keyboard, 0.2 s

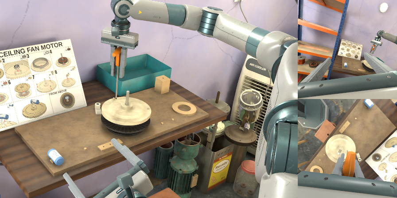R -53 669 1390, 0 100 0, -95 0 31, 23. L -74 613 774, -54 8 84, 74 -43 51, 128. Base. Camera 920, 5 48 87, 100 -10 0

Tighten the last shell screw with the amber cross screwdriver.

R> a3 w24 q20 x13
